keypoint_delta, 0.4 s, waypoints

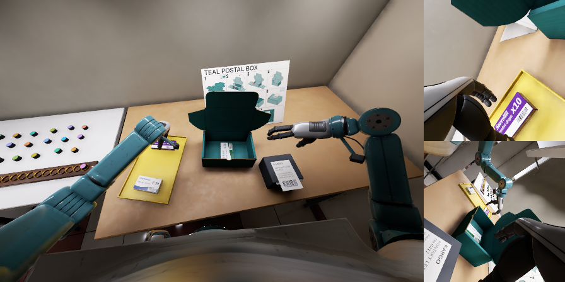R 267 416 304, -20 93 30, -95 -25 16, 96, tips 15 -12 123, 21 105 124, 4 106 126. L -223 516 385, -32 95 2, -10 -1 -100, 71, tips 15 -4 125, 21 -90 125, 4 -90 126. Base. Head -6 54. Camera 1417, 0 81 59, 100 0 0

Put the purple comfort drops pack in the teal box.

R500500500t500500500i500500500m500500500 L494513503500500493497501503t500500500i500500500m500500500 B500500500
